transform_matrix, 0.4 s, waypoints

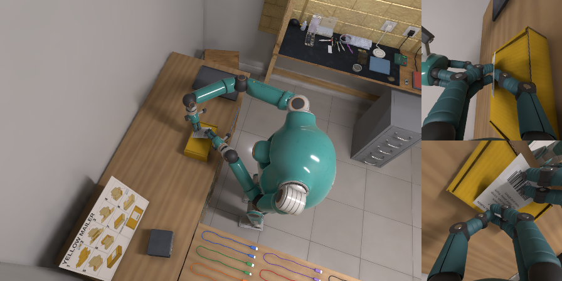R 537 -143 117, -16 10 -98, -66 73 18, 0, tips 0 -4 144, 12 5 146, -12 4 146. L 457 -130 122, 68 -65 -35, -43 3 -90, 0, tips 0 9 146, 12 -3 145, -12 -4 145. Base. Camera 309 646 1510, 8 -46 -88, -97 -24 4
right matrix: -0.737 -0.657 -0.159 0.537 -0.674 0.733 0.097 -0.143 0.053 0.179 -0.982 0.117; gripper: 0.000; thumb: 0.000 -0.004 0.144; index: 0.012 0.005 0.146; middle: -0.012 0.004 0.146
left matrix: -0.594 -0.432 0.679 0.457 -0.762 0.030 -0.647 -0.130 0.259 -0.902 -0.346 0.122; gripper: 0.000; thumb: 0.000 0.009 0.146; index: 0.012 -0.003 0.145; middle: -0.012 -0.004 0.145
base: 0.000 0.000 0.000

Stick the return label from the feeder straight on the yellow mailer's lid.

right matrix: -0.737 -0.657 -0.157 0.535 -0.674 0.732 0.098 -0.139 0.051 0.178 -0.983 0.083; thumb: 0.000 -0.003 0.143
left matrix: -0.560 -0.526 0.640 0.458 -0.766 0.035 -0.642 -0.130 0.315 -0.850 -0.423 0.112; thumb: 0.000 -0.002 0.141; index: 0.012 0.004 0.141; middle: -0.012 0.004 0.142
